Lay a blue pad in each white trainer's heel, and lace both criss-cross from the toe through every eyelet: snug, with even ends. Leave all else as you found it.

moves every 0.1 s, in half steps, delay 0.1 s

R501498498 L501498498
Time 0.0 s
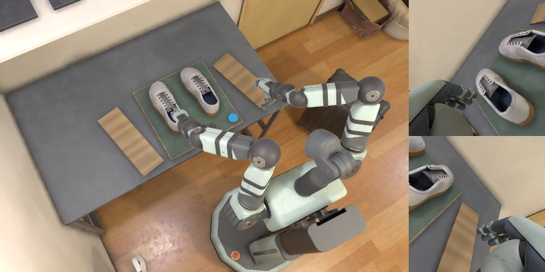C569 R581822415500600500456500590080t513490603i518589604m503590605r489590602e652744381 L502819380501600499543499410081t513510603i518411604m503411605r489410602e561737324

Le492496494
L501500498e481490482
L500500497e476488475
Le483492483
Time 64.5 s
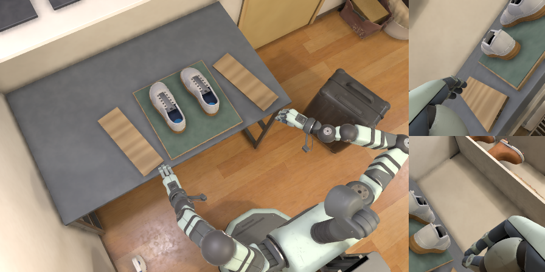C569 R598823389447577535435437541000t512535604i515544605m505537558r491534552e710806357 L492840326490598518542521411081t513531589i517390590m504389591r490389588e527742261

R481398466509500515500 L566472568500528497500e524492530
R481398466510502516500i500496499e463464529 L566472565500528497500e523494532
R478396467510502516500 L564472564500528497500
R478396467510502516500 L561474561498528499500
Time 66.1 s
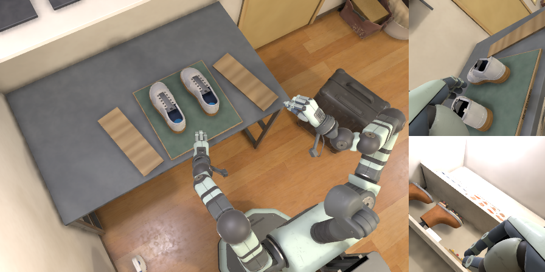C569 R580737365423537552470407521000t512535604i515544606m505537557r491535551e678765364 L522828355500598517501517402081t513531589i517390590m504389591r490389588e537740273

hold
R501498496
hold
hold
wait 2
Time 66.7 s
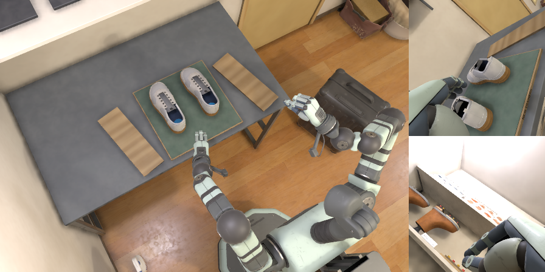C569 R579734364423535553471406519000t512535604i515544606m505537557r491535551e677764364 L522828355500598517501517402081t513531589i517390590m504389591r490389588e537740273

R501500496
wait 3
R505514504498500499500t501503499i501498499
R510532510497500495500t501496500i500504501m500500502r500499502
R515558523493500489500t500488500i499512501m500500504r500499504
R519578534490500484500t500485500i498515500m500500505r500499504e531546515
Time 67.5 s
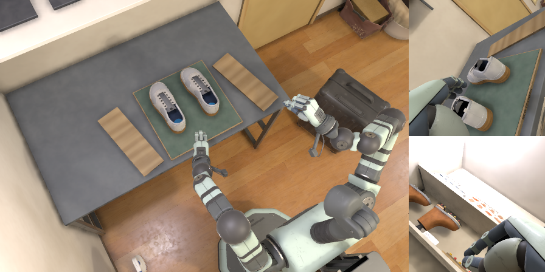C569 R580737365423536553470407520000t512534604i515545606m505536558r491535551e679765364 L522828355500598517501517402081t513531589i517390590m504389591r490389588e537740273

R521594541488500483500i498511499e536558517
R522598542487500481500t500494500e541560513
R524598540487500481500e545560506
R524600540487500481500t501500500
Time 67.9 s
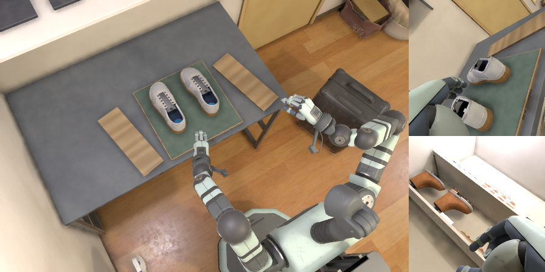C569 R583753372427547550461412527013t512521604i513558606m505536562r491534555e686776367 L522828355500598517501517402081t513531589i517390590m504389591r490389588e537740273

R521600541487500481500t500501500
R521598541488500480500
R522600542488500480500
R522598542487500481500
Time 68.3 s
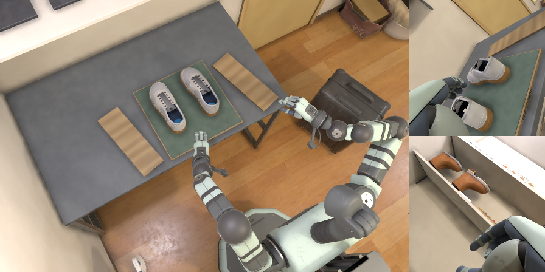C569 R588775380435561545450421535014t512521604i513559605m505536563r491534555e696787366 L522828355500598517501517402081t513531589i517390590m504389591r490389588e537740273

R521598541488500483500
R521600541488500483500
R522602539488500483500
R523602538487502481500
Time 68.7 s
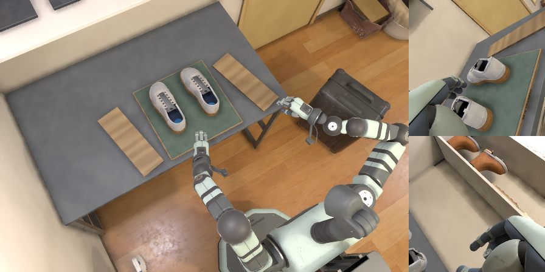C569 R594799390445574538439433542014t512521604i513559605m505536563r491534555e703796362 L522828355500598517501517402081t513531589i517390590m504389591r490389588e537740273

R526600534488504483500
R527602530489508485500t500501500e514528493
R531604525490510487500e515528491
R533602520492512488500e513524487
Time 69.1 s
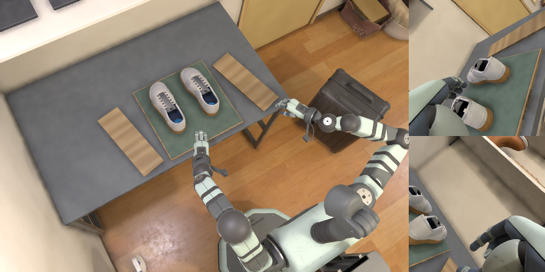C569 R599821398455583532433445549014t512521604i513559605m505536563r491534555e707801360 L522828355500598517501517402081t513531589i517390590m504389591r490389588e537740273

R534602515493514489500e515522489
R535604511492518491500
R538604508492520491500
R538602508494520492500
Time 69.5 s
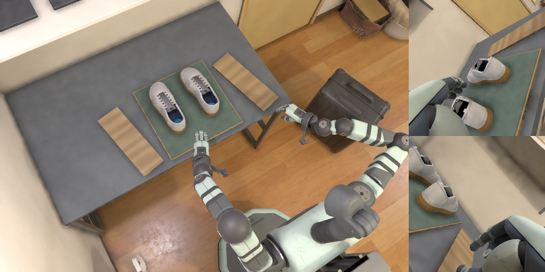C569 R607843402465588531434453559013t512522604i513559605m505536563r491534555e710806357 L522828355500598517501517402081t513531589i517390590m504389591r490389588e537739273

R531600507495518493500
R523600506495516493500
R512598507497514495500
R505590507495514496500
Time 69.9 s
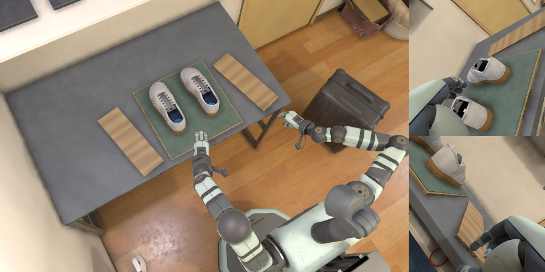C569 R614864404474591531441460570013t512522604i513559605m505536563r491534555e710810357 L522828355500598517501517402081t513531589i517390590m504389591r490389588e537739273

R500568503497510497500
R499544502498506499500
R500522500
hold
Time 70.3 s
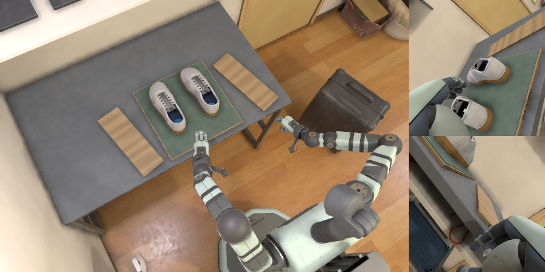C569 R615879405478593530445463575013t512522604i513559605m505536563r491534555e705816360 L522829356500598517501517402081t513531589i517390590m504389591r490389588e537739273

hold
R500498497
hold
R497502497505500504500
R494506501509500508500e497522497
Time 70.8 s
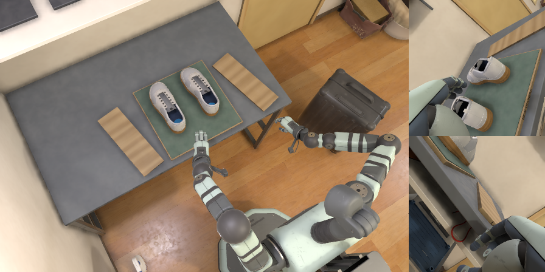C569 R614880405478593530446462575013t512522604i513559605m505536563r491534555e705816360 L522828355500598517501517402081t513531589i517390590m504389591r490389588e537739273

R492512501517502511500
R489516504523502516500
R486520504529502519500
R486522507532502521500
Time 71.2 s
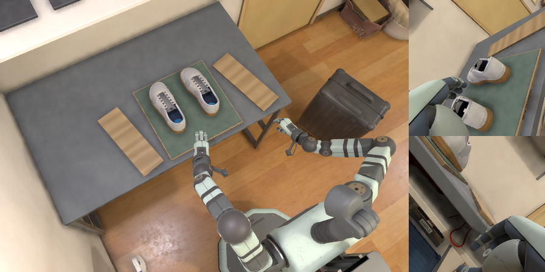C569 R612883407470586542450449570013t512522604i513559605m505536563r491534555e703822360 L522828355500598517501517402081t513531589i517390590m504389591r490389588e537740273

R485522506533502522500
R486522507532502524500
R486522507532502524500
R485522509531502523500
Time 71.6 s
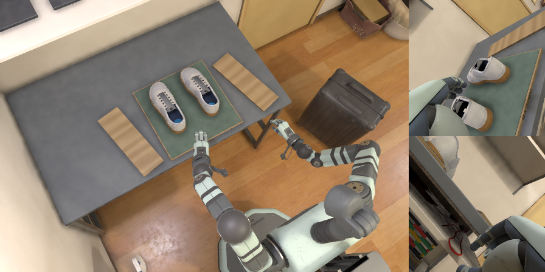C569 R609888409459569560461427556013t512522604i513559605m505536563r491534555e695836360 L522828355500598517501517402081t513531589i517390590m504389591r490389588e537740273

R481520513532502521500
R478520518531502523500e437576469
R475516524526502519500e440572463
R479514529521502515500e441560464
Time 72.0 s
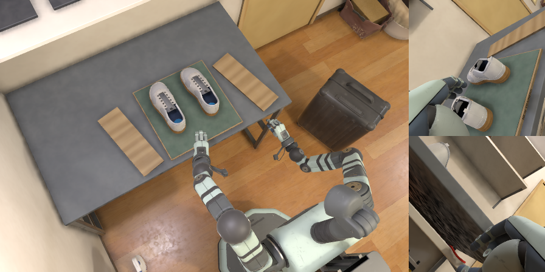C569 R605891412451549572472413541013t512522604i513559605m505536563r491534555e683850357 L522828355500598517501517402081t513531589i517390590m504389591r490389588e537740273

R480508530514502509500e451540478
R484506526e465522489
R487502523502500501500
R488498518
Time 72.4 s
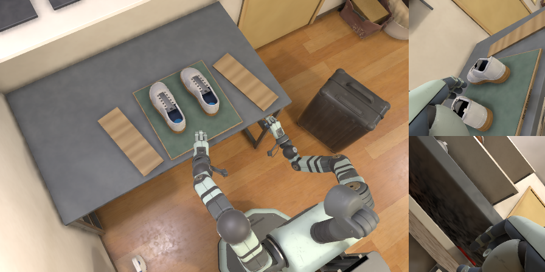C569 R601894419449538577479408532013t512522604i513559605m505536563r491534555e673859351 L522828355500598517501517402081t513531589i517390590m504389591r490389588e537740273

R492498509
R497498503
hold
hold
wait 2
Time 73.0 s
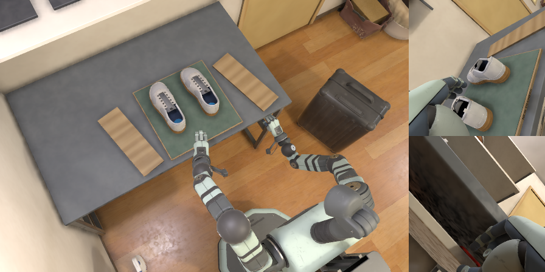C569 R600894421448538577479407532013t512522604i513559605m505536563r491534555e670859352 L522828355500598517501517402081t513531589i517390590m504389591r490389588e537740273

hold
R500496500
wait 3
Rt500502500i499498500
Rt500503500i499497500
Ri500497500
Rt500503500i500496500
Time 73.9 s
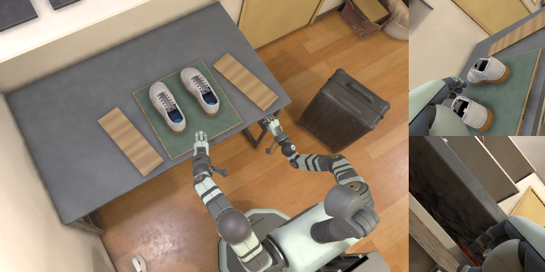C569 R600893421448538577479407532011t512523604i512557606m505536563r491534555e670859352 L522828355500598517501517402081t513531589i517390590m504389591r490389588e537740273

Ri500496500
Rt500503500i500496500
Ri501496500
Rt500503500i501496500
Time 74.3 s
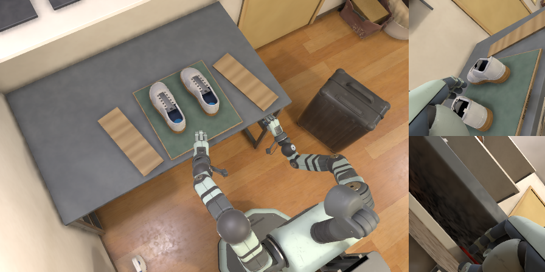C569 R600893421448538577479407531006t513526604i513554606m505536563r491534555e670859352 L522828355500598517501517402081t513531589i517390590m504389591r490389588e537740273

Ri501496500
Rt500503500i500496500
Rt500503500i500496500
Ri500495500
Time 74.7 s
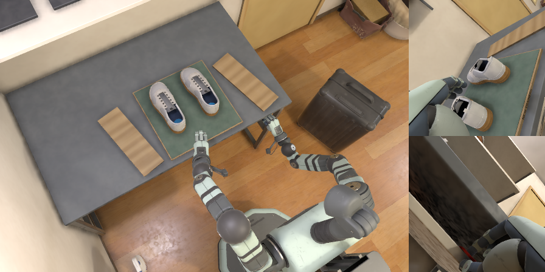C569 R600893421448538577479407532001t513529604i514549606m505536563r491534555e670859352 L522828355500598517501517402081t513531589i517390590m504389591r490389588e537740273

Rt500503501i500499500
Rt500503500
R502500494t500504500i500500499
R509498486497500497500t500502500i501495499
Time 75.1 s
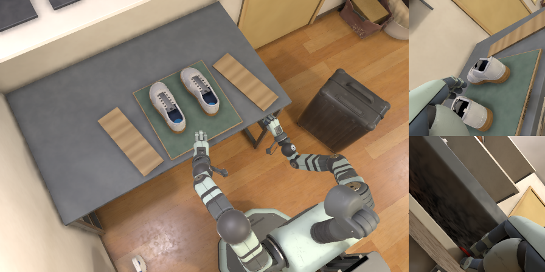C569 R600893421448538577479407531000t513533605i514546606m505536563r491534555e670859352 L522828355500598517501517402081t513531589i517390590m504389591r490389588e537740273

R515496479494498495500t500505498i501491497m500500498r500500499
R519492474492498494500t500505498i501491497m500500497r500500497
R517494473491498492500
R516494474492498494500m500500497
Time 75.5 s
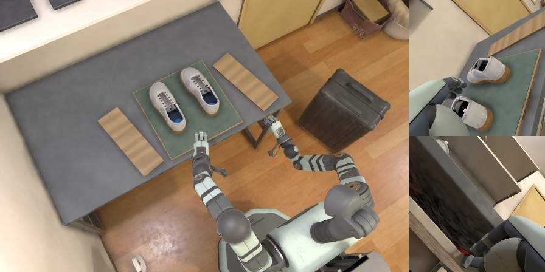C569 R602893418449541575477409534000t513534604i514542605m505537562r491534555e676856353 L522829355500598517501517402081t513531589i517390590m504389591r490389588e537740273

R512496482495498496500i501494498m500500497r500500498
hold
R501498496498500499500t501506498m500500498r500501498
hold
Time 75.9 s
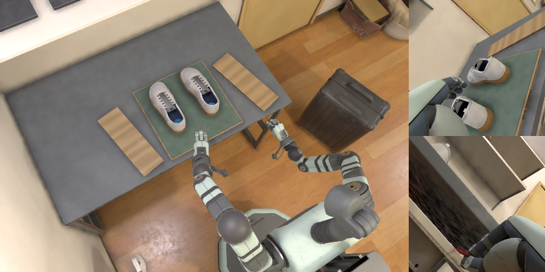C569 R604893414450547573473412538000t513533604i514541605m505537557r491534551e681853354 L522828355500598517501517402081t513531589i517390590m504389591r490389588e537740273

hold
R500498500
R502496494498500499500
R505492481495498496500r500500499
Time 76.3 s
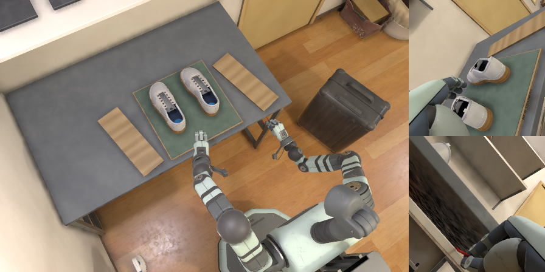C569 R604893414450548572473412539000t513533604i514541605m505537556r491535550e682853354 L522828355500598517501517402081t513531589i517390590m504389591r490389588e537740273

R508484465491494492500
R511472449483490489500
R508448450483488486500e566438511
R500420459484484484500
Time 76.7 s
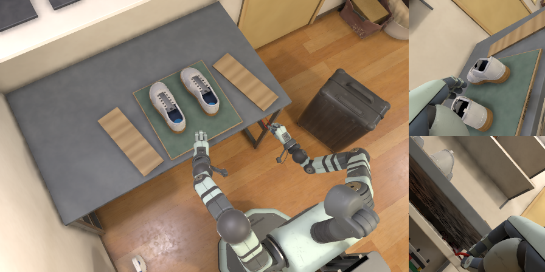C569 R606889406450557565465418545000t513533604i514541605m505537556r491535549e689847355 L522828355500598517501517402081t513531589i517390590m504389591r490389588e537740273

R491400470486482486500
R488394474487480487500
R485388477487480487500
R487388479487480487500
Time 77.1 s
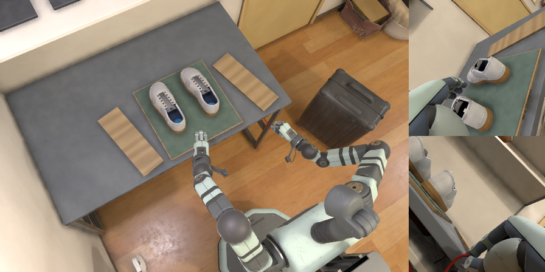C569 R604869399449568553451427547000t513533604i514541605m505537556r491535549e701830358 L522828355500598517501517402081t513531589i517390590m504389591r490389588e537740273

R487388479489480488500
R485392477489480488500
R485394477490482490500
R486394476492484491500
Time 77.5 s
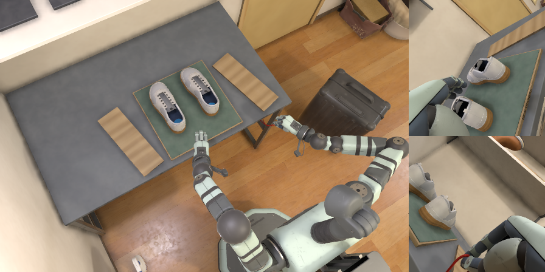C569 R601846395448576540439435545000t513533604i514541605m505537556r491535549e710813356 L522828355500598517501517402081t513531589i517390590m504389591r490389588e537740273

R486396476494488495500
R486396473498492499500
R483396470502494504500
R481396469504496508500e483484520
